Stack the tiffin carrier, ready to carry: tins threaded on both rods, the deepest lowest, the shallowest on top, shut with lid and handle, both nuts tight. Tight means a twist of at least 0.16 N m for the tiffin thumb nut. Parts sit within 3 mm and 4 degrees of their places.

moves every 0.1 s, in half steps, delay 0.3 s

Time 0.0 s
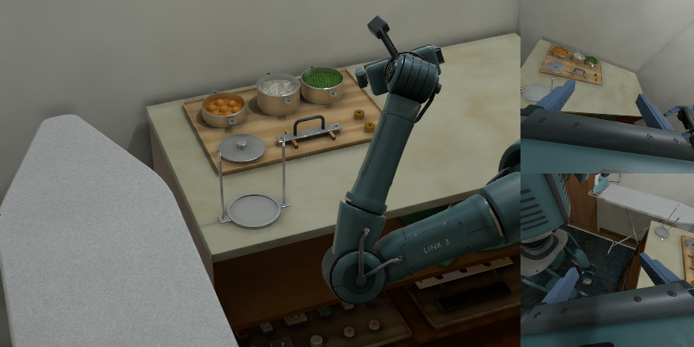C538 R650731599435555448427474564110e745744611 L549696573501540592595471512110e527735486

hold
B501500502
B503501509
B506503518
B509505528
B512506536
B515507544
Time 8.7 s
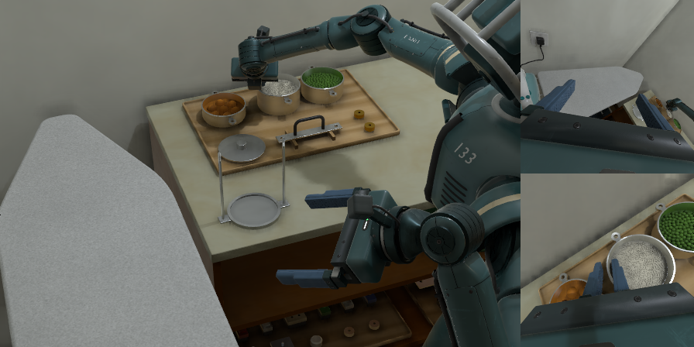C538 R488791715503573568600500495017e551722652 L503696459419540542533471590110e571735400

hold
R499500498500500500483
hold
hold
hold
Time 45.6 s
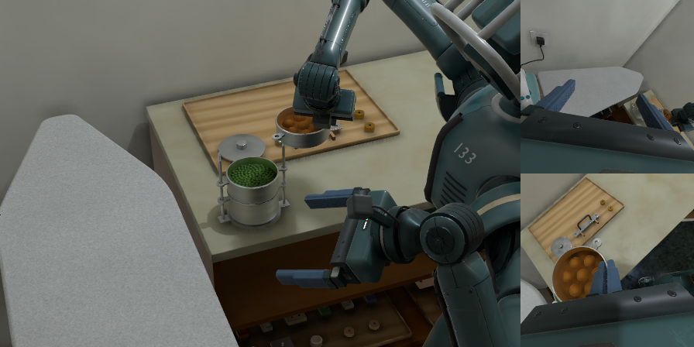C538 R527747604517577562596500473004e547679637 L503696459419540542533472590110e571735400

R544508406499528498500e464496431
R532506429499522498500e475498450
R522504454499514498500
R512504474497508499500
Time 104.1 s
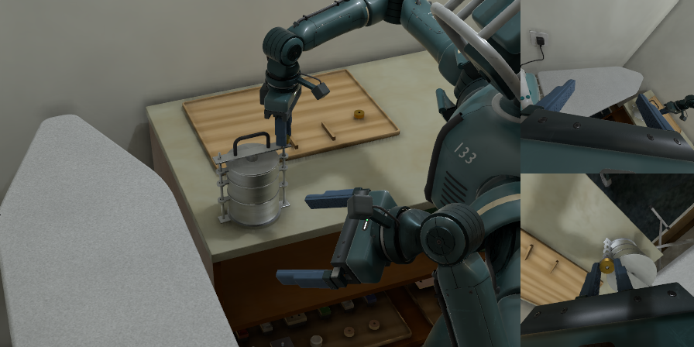C538 R503765615501600501460501408025e563708659 L503696459419540542533471590110e571735400

R500502500500612500500
R500502500500612500500
R500502500500588500500
R500502500500562500514
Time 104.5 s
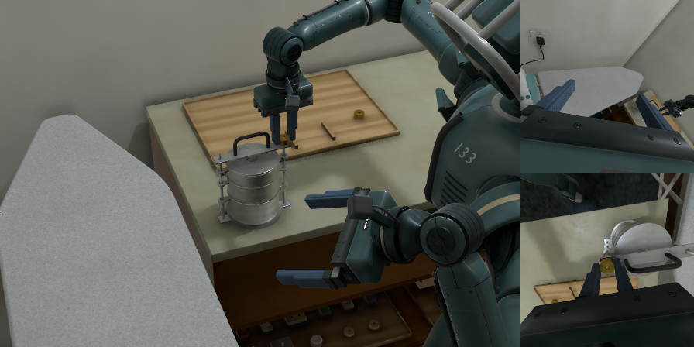C538 R503765615501600501405501469025e563707659 L503696459419540542533471590110e571735400

R500502500500532500505
hold
hold
R500498500500492500500
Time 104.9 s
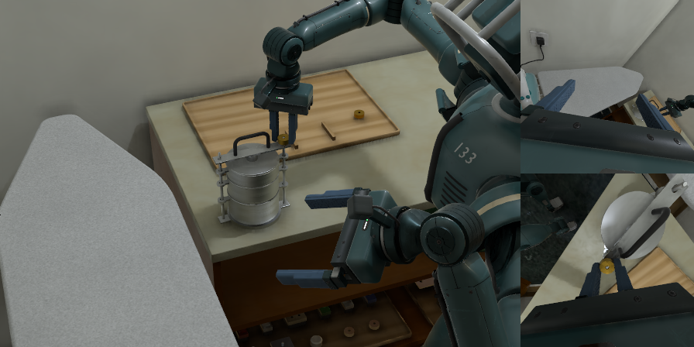C538 R503765615501600501406500534028e563708659 L503696459419540542533471590110e571735400

R500498500500452500500e499492498
R500500500500408500500
R500500500500388500500
R500500500500386500500
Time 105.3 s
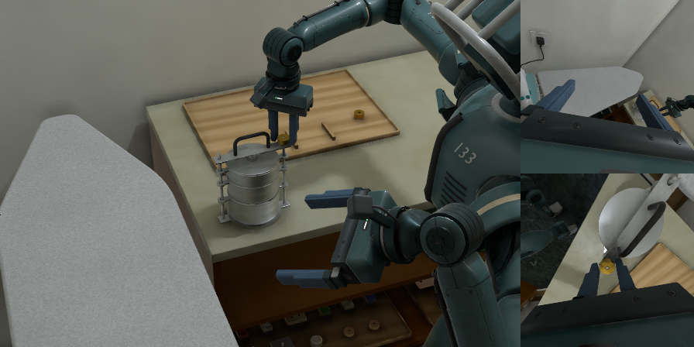C538 R503765615501600501407500536030e563708659 L503696459419540542533471590110e571735400

R500500500500384500500e500500500
R500500500500384500500
R500500500500382500500
R500500500500384500500
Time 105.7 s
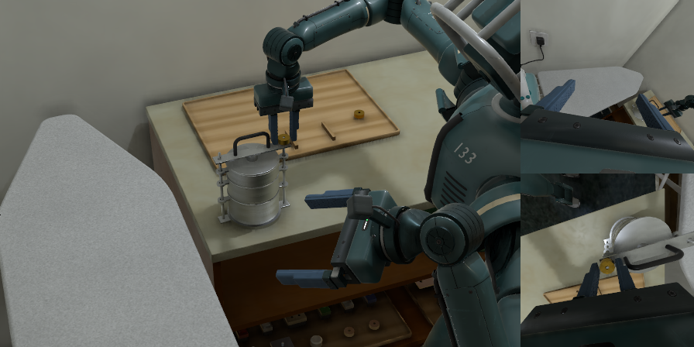C538 R503765615501600501408501462030e563708659 L503696459419540542533471590110e571735400

R500500500500386500500e500500500
R500500500500384500500
R500500500500382500500
R500500500500386500500e499496498
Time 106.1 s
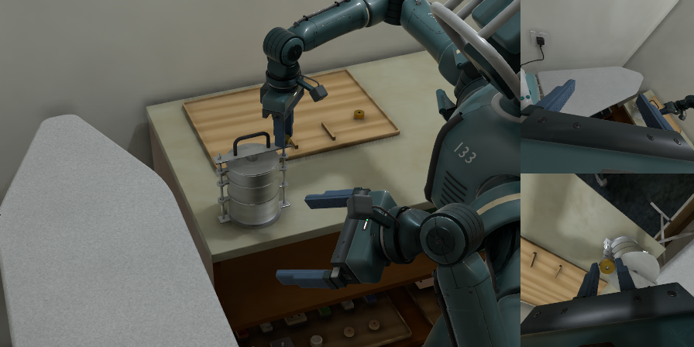C538 R503765615501600501470501405030e564708659 L503696459419540542533471590110e571736400

R500500500500384500500
R500500500500384500500
R500500500500386500500
R500500500500386500500e500496500
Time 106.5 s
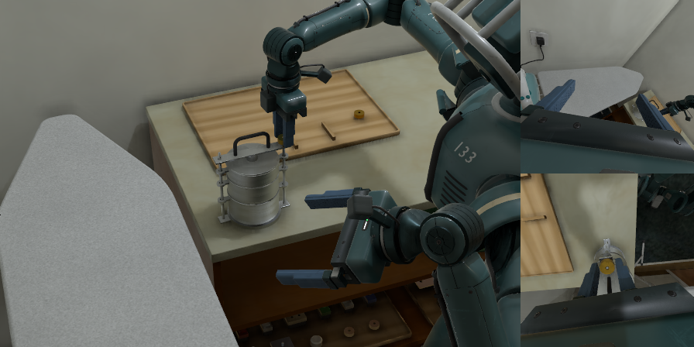C538 R503765615501600501554500416030e564708659 L503696459419540542533472590110e571736400

R500500500501384502500
R500500500501384502500
R500502500500384500500
R498500501500388500500
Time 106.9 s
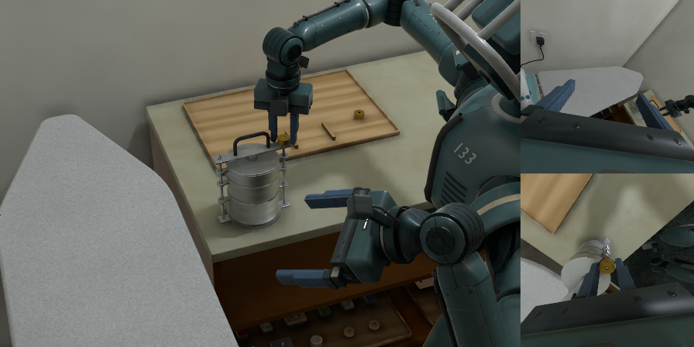C538 R503765615501600501599499487030e563708659 L503696459419540542533471590110e571735400

R500500500500410500500e500498500
R500500500500438500470
R500500500500468500500
hold
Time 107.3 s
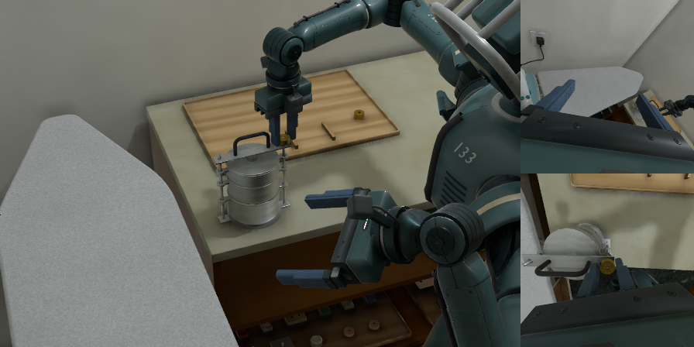C538 R503765615501600501575499566030e563710659 L503696459419540542533471590110e571736400

R500500500
hold
hold
hold
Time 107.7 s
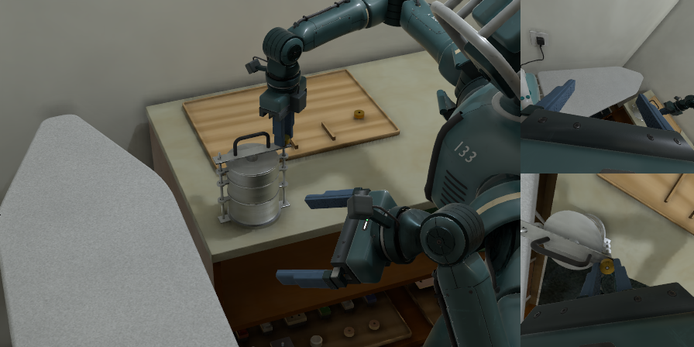C538 R503765615501600501552499585024e563709659 L503696459419540542533472590110e571736400

hold
R500500500500548500500
R500500500500596500500
R500500500500612500500e499494498
R500500500500612500500
R500500500500614500500
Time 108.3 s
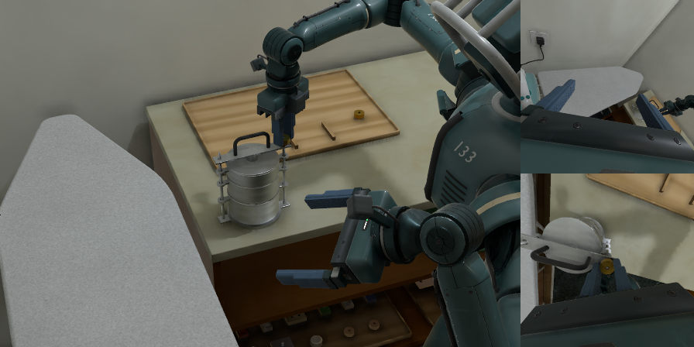C538 R503765615501600501572499569023e563709659 L503696459419540542533471590110e571736400

R500500500500614500500
R500500500500614500500e500498500
R500500500500614500500
R500500500500616500500
